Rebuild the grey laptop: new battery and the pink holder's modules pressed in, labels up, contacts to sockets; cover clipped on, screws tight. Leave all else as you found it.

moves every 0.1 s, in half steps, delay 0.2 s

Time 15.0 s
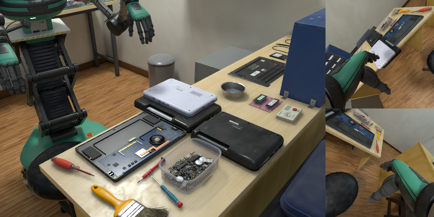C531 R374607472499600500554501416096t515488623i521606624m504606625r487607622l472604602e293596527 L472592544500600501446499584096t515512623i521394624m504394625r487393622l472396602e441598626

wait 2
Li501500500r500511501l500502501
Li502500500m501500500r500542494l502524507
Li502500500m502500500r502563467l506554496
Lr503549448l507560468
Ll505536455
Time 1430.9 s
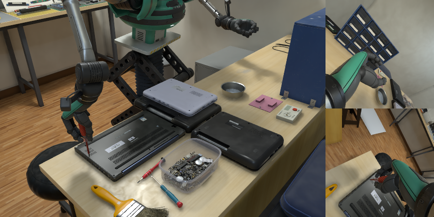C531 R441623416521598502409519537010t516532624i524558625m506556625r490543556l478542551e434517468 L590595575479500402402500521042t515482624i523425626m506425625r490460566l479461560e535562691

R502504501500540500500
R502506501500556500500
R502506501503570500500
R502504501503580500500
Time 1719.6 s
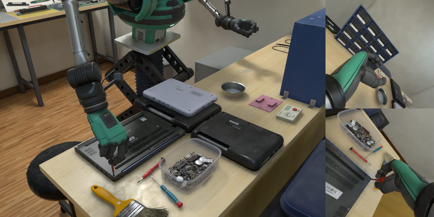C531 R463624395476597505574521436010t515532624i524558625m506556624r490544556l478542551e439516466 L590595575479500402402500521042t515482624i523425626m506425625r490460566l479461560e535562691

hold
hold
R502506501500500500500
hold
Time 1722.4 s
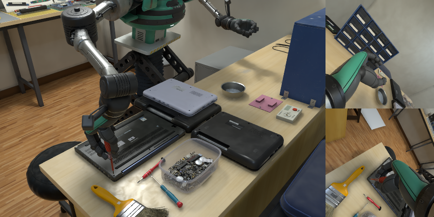C531 R462622395523597503409521537010t515532624i524558625m506556625r490544556l478542551e439556460 L590594575479500402402500521042t515482624i523425626m506425625r490460566l479461560e535562691

R501500498500388500500
R504500498498390499500
R504500498498398499500e474438523
R502500501498436499500
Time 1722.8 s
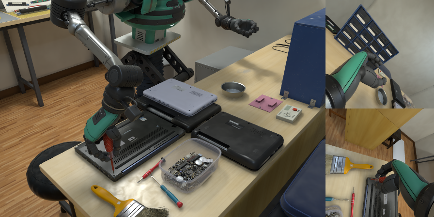C531 R462622395514597519411521459010t515532624i524558625m506556625r490544556l478542551e432544462 L590595575479500402402500521042t515482624i523425626m506425625r490460566l479461560e535562691

R500498500498476499500
hold
hold
R500496500
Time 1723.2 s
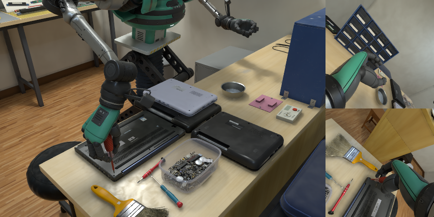C531 R462622395506597523434521428010t515532624i524558625m506556625r490544556l478542551e429535465 L590594575479500402402500521042t515482624i523425626m506425625r490460566l479461560e535562691

R500494500500494500500
R501494498500462500500
R501496498500428500500
R501498498498410499500
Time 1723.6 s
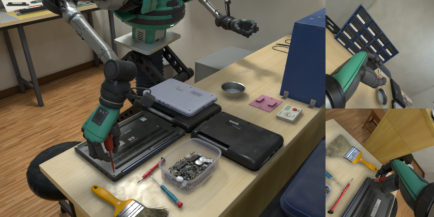C531 R462621395505597523437521425010t515532624i524558625m506556625r490544556l478542551e429534466 L590594575479500402402500521042t515482624i523425626m506425625r490460566l479461560e535562691

R503498500498406499500
R504498501498406499500
R504498498498414499500
R501498498498446499500
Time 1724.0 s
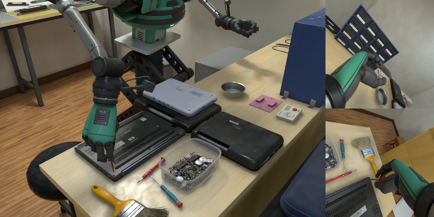C531 R462621395490597522495521402010t515532624i524558625m506556625r490544556l478542551e426527469 L590594575479500402402500521042t515482624i523425626m506425625r490460566l479461560e535562691

R501500498498478499500
R500500500
hold
hold
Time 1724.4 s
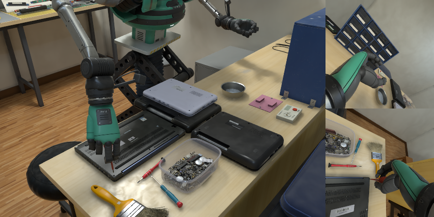C531 R463621394483597517528521406010t515532624i524558625m506556625r490544556l478542551e424526471 L590594575479500402402500521042t515482624i523425626m506425625r490460566l479461560e535562691

R500506500
R500512500
R502514501
R500510500
hold
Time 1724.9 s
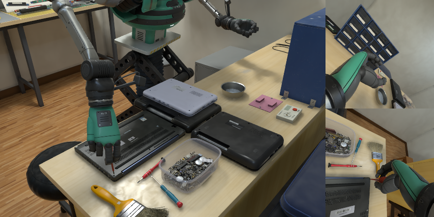C531 R463623394484597517528521406010t515532624i524558625m506556625r490544556l478542551e425527471 L590595575479500402402500521042t515482624i523425626m506425625r490460566l479461560e535562691

hold
hold
R499500502
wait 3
R500502500503508500500
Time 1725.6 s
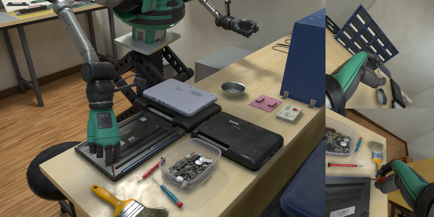C531 R462624394484597517528521406010t515532624i524558625m506556625r490544556l478542551e425527470 L590595575479500402402500521042t515482624i523425626m506425625r490460566l479461560e535562691

R497502500503522500500
R497504500502538501500
R497504500500552500500
R497504500500566500500
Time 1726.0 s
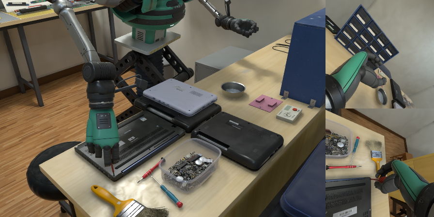C531 R462624395486597519518522404010t515533624i524558625m506556625r490544556l478542551e425527470 L590595575479500402402500521042t515482624i523425626m506425625r490460566l479461560e535562691

R497506500502578501500
R497506500502584501500
R497506500502584501500
R497506500502576501500
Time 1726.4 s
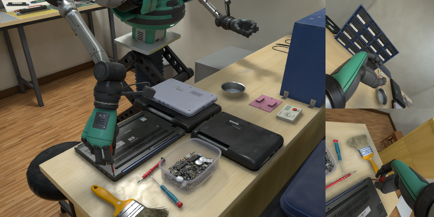C531 R462624395497597524469521407010t515532624i524558625m506556625r490544556l478542551e427529468 L590595575479500402402500521042t515482624i523425626m506425625r490460566l479461560e535562691

R499506502502564501500
R500504500502544501500
R500506500
hold
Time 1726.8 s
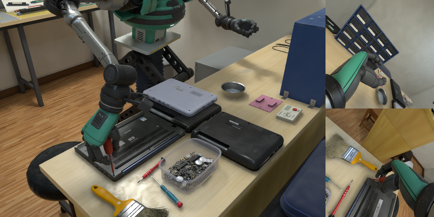C531 R462624395508597522428521434010t515532624i524558625m506556624r490544556l478542551e430536465 L590595575479500402402500521042t515482624i523425626m506425625r490460566l479461560e535562691

hold
R500504500500508500500
R500506500500522500500
R500506500500538500500
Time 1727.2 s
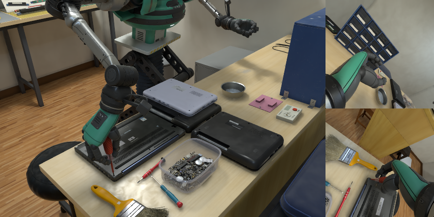C531 R462624395509597522425521438010t515532624i524558625m506556624r490544556l478542551e430537464 L590595575479500402402500521042t515482624i523425626m506425625r490460566l479461560e535562691

R500504500500552500500
R502506501500566500500
R500506500500578500500
R499504502501582498500
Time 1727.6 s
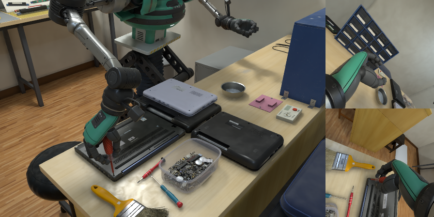C531 R462624395515597518409521464010t515532624i524558625m506556625r490544556l478542551e432542463 L590595575479500402402500521042t515482624i523425626m506425625r490460566l479461560e535562691

R500504503501584498500
R500506503502576501500
R500504503502564501500
R500504503500544500500
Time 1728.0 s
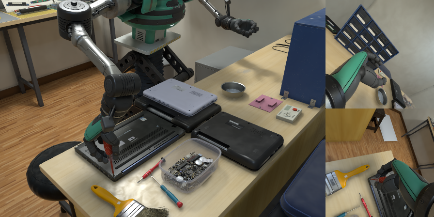C531 R462624395523597506405522521010t515532624i524558625m506556625r490544556l478542551e436552461 L590595575479500402402500521042t515482624i523425626m506425625r490460566l479461560e535562691

hold
hold
hold
R501502498
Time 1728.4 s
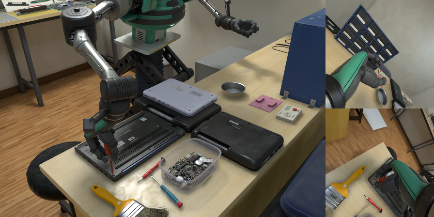C531 R462624395524597500413521544010t515532624i524558625m506556625r490544556l478542551e439556460 L590595575479500402402500521042t515482624i523425626m506425625r490460566l479461560e535562691

R503498500
R503498503
R502500504
hold
R500502503
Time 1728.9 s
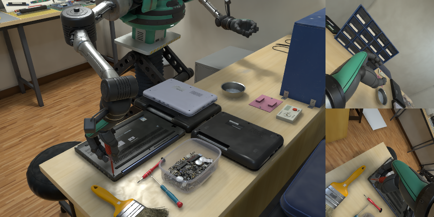C531 R462624396524597500413521544010t515532624i524558625m506556625r490544556l478542551e439556460 L590594575479500402402500521042t515482624i523425626m506425625r490460566l479461560e535562691

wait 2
R502500501
R502498501
R500498503
R501498506
hold
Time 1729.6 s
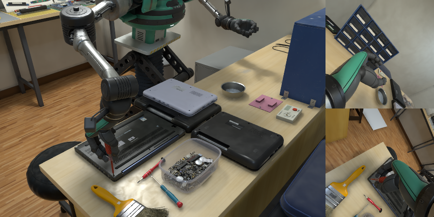C531 R462624396524597500413521544010t516532624i524558625m506556625r490544556l478542551e438556460 L590595575479500402402500521042t515482624i523425626m506425625r490460566l479461560e535562691

R500500503503502500500
hold
R500502500
hold
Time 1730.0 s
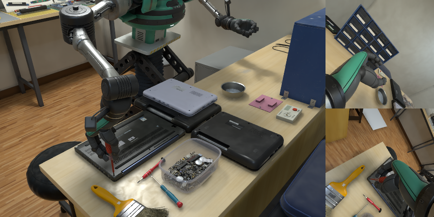C531 R462624397524597500413521544010t516532624i524558625m506556624r490544556l478542551e438555460 L590594575479500402402500521042t515482624i523425626m506425625r490460566l479461560e535562691

hold
R500500500
R501500498
hold
Rt500518494i499493498
hold
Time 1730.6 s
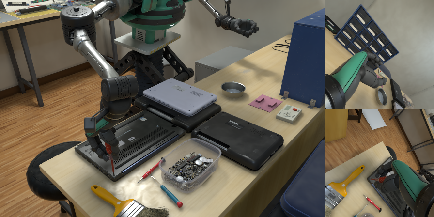C531 R463624396524597501413521545010t516532624i524558625m506556625r490544556l478542551e438556460 L590595575479500402402500521042t515482624i523425626m506425625r490460566l479461560e535562691

hold
R498500499
hold
R500500497
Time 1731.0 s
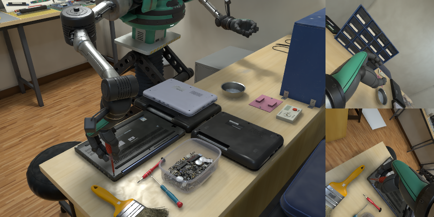C531 R463624396524597501413521545010t516533624i524558625m506556625r490544556l478542551e439556460 L590595575479500402402500521042t515482624i523425626m506425625r490460566l479461560e535562691

hold
hold
hold
R500500500500508500500
R500502500500522500500
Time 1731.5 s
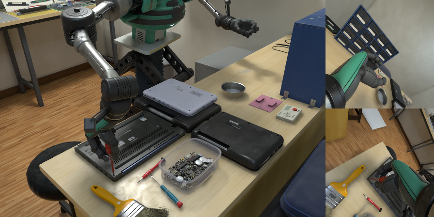C531 R463624396524597501413521545010t515533624i524558625m506556625r490544556l478542551e439556460 L590595575479500402402500521042t515482624i523425626m506425625r490460566l479461560e535562691

R500504500498538499500
R502504501498552499500
R502504501500564500500
R502504501500576500500
